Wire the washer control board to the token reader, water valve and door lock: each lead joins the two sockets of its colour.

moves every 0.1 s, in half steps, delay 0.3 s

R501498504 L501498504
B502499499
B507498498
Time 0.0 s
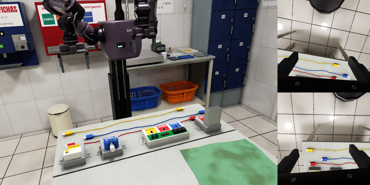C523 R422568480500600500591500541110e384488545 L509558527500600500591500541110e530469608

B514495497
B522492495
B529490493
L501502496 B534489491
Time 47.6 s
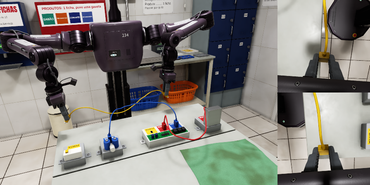C523 R417613439521598505535497406021e351530485 L533613495486599497473499596021e596520541

R521498469512500461500 L422500448488502543500
R522500465512500467500 L437500439488500537500
R522500459509500474500 L462500424491500530500
R522502453505502482500 L482502407493498524500e487500439
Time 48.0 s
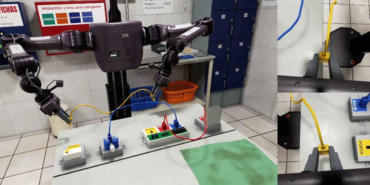C523 R422612433551584517535497406021e350535486 L515612486453588490477499597021e599529545

R523502447503504488500 L497504394495496516500
R521502445502504492500 L507506388497494512500
R521502445502504494500 L509504386498492510500
R521504445502506494500 L511504388496492508500
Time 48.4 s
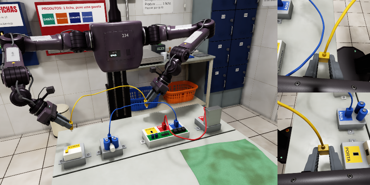C523 R426613423566573521533497406021e355533478 L508613467436575484476500597021e597531535

R518506451500504494500 L511504396496494508500
R516506457500504494500 L508508408498496508500
R513508469 L507510432498496506500
R509512480500502498500 L504512458498496504500
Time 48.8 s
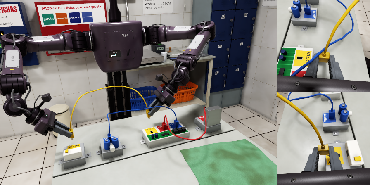C523 R431614410570569520530498405021e363533468 L510614442432570480471500596021e592533520

R504508492 L503508482
R502504500 L502506496
R502500502 L502502502
hold
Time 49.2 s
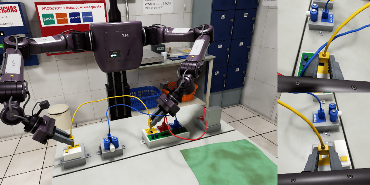C523 R433617403572567520529497404021e368535463 L511617428429567477469500595021e587537511

hold
L502500502
hold
hold
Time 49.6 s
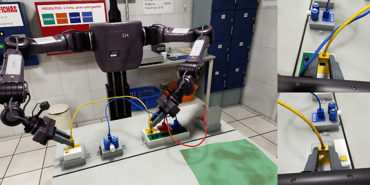C523 R433618403572567519529497404021e369535462 L511617428430567477469500595021e587537510

R502498504 L502498504
hold
hold
L502500502
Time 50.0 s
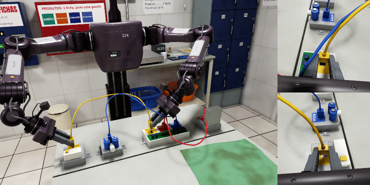C523 R433618403572567519529497404021e369535462 L511618428430567477469500595021e587537510

hold
hold
hold
hold
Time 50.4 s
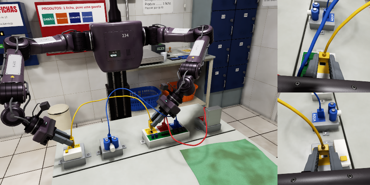C523 R433618403572567519529497404021e369535462 L511618428430567477469500595021e587537510

hold
hold
hold
hold
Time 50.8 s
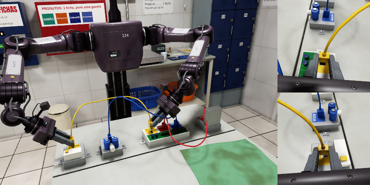C523 R433618403572567519529497404021e369535462 L511618428430567477469500595021e587537510

hold
hold
hold
hold
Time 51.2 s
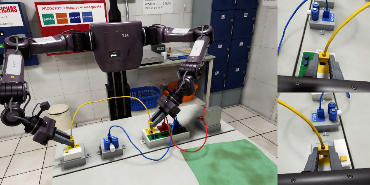C523 R433618403572567519529497404021e369535462 L511618428430567477469500595021e587537510

hold
hold
hold
hold
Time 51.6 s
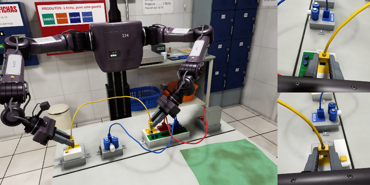C523 R433618403572567519529497404021e369535462 L511618428430567477469500595021e587537510

hold
hold
hold
hold
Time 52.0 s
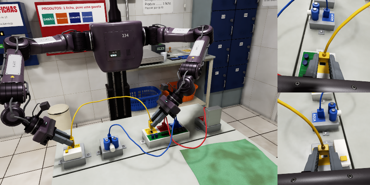C523 R433618403572567519529497404021e369535462 L511618428430567477469500595021e587537510

hold
hold
hold
hold
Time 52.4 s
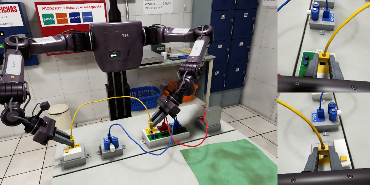C523 R433618403572567519529497404021e369535462 L511618428430567477469500595021e587537510

R500504502500500498500 L506504504
R498510502 L508510504498500502500
R500512504 L506512504
R502510502 L504512504500500502500
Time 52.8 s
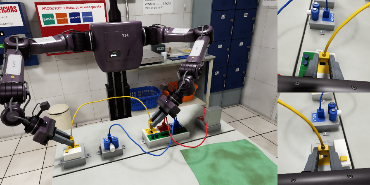C523 R433618403572566519529497404021e369535462 L511618428430567477469500595021e587537510

R502508502 L502510502
R500506504 L500508502
R500508504 L500510504
R502512504 L502514504
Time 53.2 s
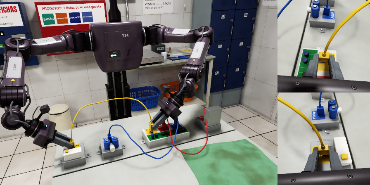C523 R433621402573566520529497404021e369537462 L512621428429566477469500595021e587539510

R502520504 L502522504
R502526502 L502532504
R502534502 L502544504
R502544502 L500554504
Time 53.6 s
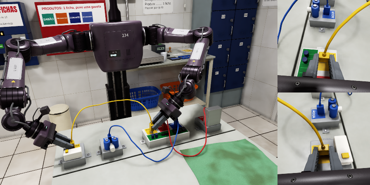C523 R433622403573565519528496404021e370538461 L512621428428565476469501595021e586540510

R502544502504500504500 L502556502
hold
R502536504
hold
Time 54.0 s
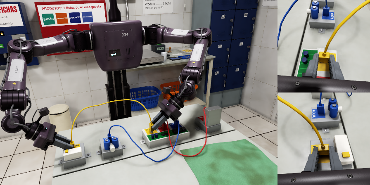C523 R433623402575564519529494404021e372539460 L512622428427563475470503595022e586541509

R502534504 L504546504e492502490
R500522504 L504528504
R500508504 L504510504
R500500504 L504498504
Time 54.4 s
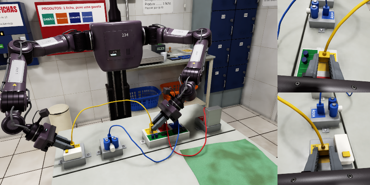C523 R433624402575563519529495404021e372540460 L512622428426563475471503596021e586542509

R500492504 L504488504
L502480506
L500478506
L500484506
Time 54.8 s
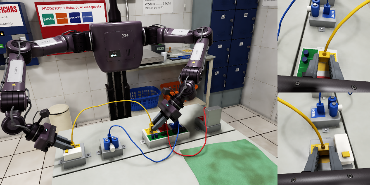C523 R433624402573565521529498404021e371539460 L512622427428566477469500595021e586540509

L500488504
L502492504
L502494504
hold
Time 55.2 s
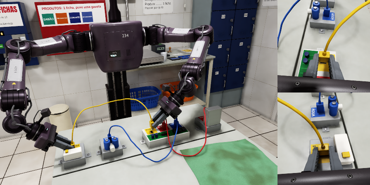C523 R433624402573566520529497404021e370538461 L512618428429566477469500595021e587537511

hold
hold
hold
hold
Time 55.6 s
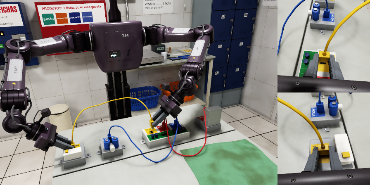C523 R433624402573566520529497404021e370538461 L512618428429566477469500595021e587537511

L500500506
hold
hold
hold
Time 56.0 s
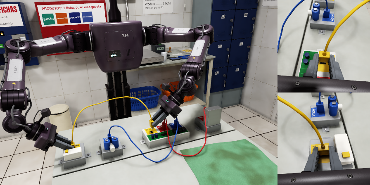C523 R433624402573566520529497404021e370538461 L512618428429566477469500595021e587537511

hold
hold
R500494504500500500510 L500508504498500506500
R500496504500500500505 L500518502496500510500
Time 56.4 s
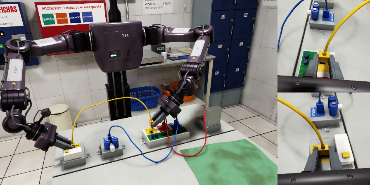C523 R433624402573566520529497404021e370538461 L512618428429566477469500595021e587537511

R500498504 L502516502
L502510502
L502510500
L502508498
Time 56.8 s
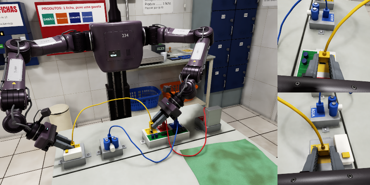C523 R433624403573566520529498404029e370538461 L512620428426563476469500595021e587539511

L502504500
L502502502
L502502506
hold
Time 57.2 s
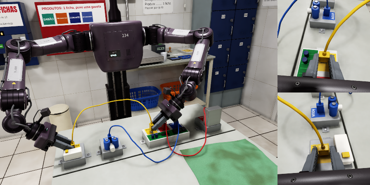C523 R433623402573566520529497404026e370538461 L512622427426563476469500595021e587540510

L500502508
L498502508500500502500
L498502506
L498502504
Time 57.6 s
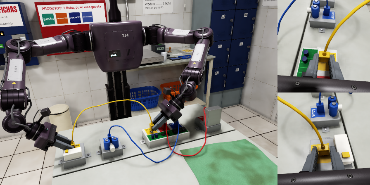C523 R433623402573566520529497404026e370538461 L512622428426563476469501595021e587540511

L500502502
L502504502
L502506502
L502512504
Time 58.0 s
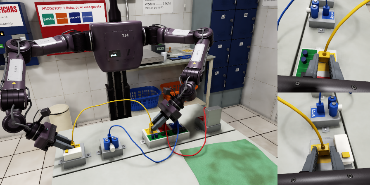C523 R433623402573566520529497404026e370538461 L512622428426563476470501595021e587541510

L502520504
L502528504
R502498500 L502536504
L502544504
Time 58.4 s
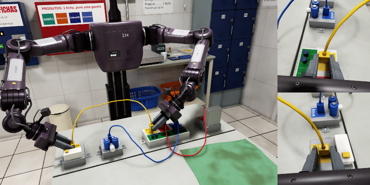C523 R433624403573566520529497404026e370538461 L512623428426563476470501595021e587541510

L502544504
hold
L502536504
hold
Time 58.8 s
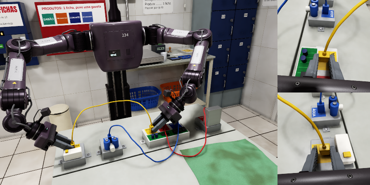C523 R433623403573566520528497404026e371538460 L512625428425562477471501596021e586542509

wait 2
L502522504
L502508504
L502502504
L502496504
hold
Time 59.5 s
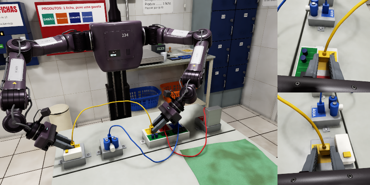C523 R433624403573566520529497404026e371539460 L512625428425563477471501596021e586542509

hold
L502496504500498504510
L502498504500498504505
hold
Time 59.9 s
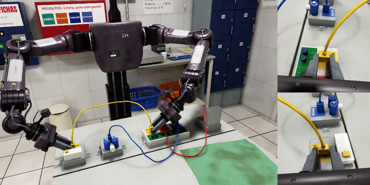C523 R433624402573566520529498404026e370538461 L512625428426564477470500595021e586542510

hold
R496494502 L506494506
R490488500 L512490507
R482478497 L522480509
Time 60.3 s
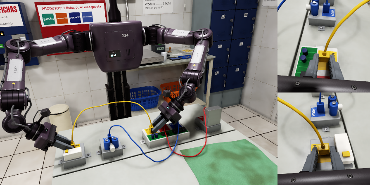C523 R433624402573566520529497404026e370538461 L512625428426564477470500595025e586542510

R474468499 L527468513
R470462509 L527460525
R469458523500500500540 L518456539498500500540
R470450543498500504540 L506452552500500496540
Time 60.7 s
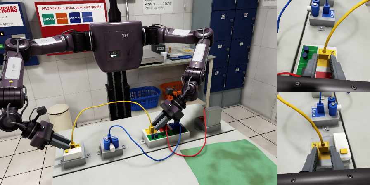C523 R430620401573566520529497404026e370537461 L515621429426563476469500595026e588541512

R471444559498500508540 L493446566502500492540
R471438569497500516540 L485438571505500484540
R473434571495498522540e457496556 L483432571507502478540
R477434565495498524536 L485434565509502476533
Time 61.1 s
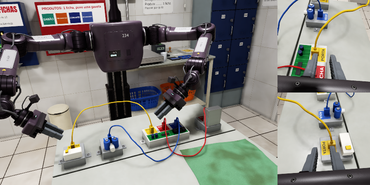C523 R423610408571567519528497404026e363532467 L518612438427564476469500595026e593535521

R479440555495498522500 L487442555509500476500
R486454537495498518500 L492458540507500482500e494464504
R491472524497500512500 L495474526504500490500
R497486512 L499486512502500494500
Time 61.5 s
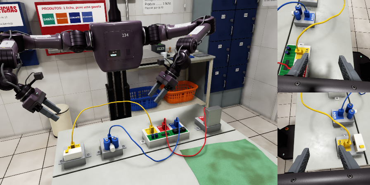C523 R417596422560578516529497404066e353531481 L514597453439576480469500595066e596527531

hold
R502498504
L500500504
hold
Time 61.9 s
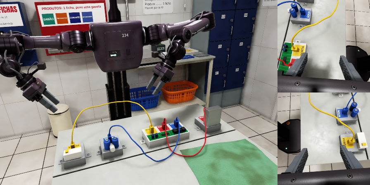C523 R415591426555582514529497404070e350532486 L513592457445581481469500595070e595522532

hold
hold
hold
hold
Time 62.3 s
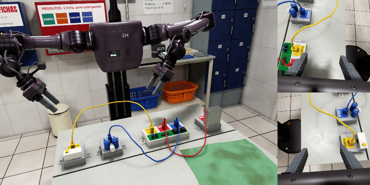C523 R415591426555582515529497404070e350532486 L513592457445581482469500595070e595521532

hold
L502498500
hold
hold
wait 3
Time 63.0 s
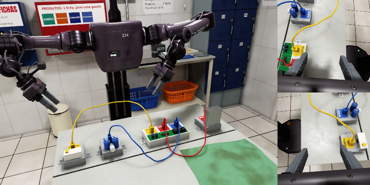C523 R415591426555582515529497404070e350532486 L513592457445581482469500595070e595521532

hold
hold
hold
hold
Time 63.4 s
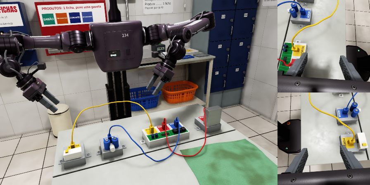C523 R415591426555582515529497404070e350532486 L513592457445581482469500595070e595521532

hold
hold
hold
hold
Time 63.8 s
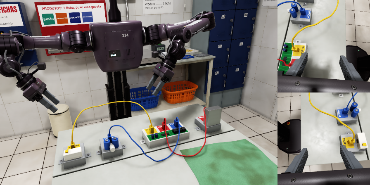C523 R415591426555582515529497404070e350532486 L513592457445581482469500595070e595521532

done
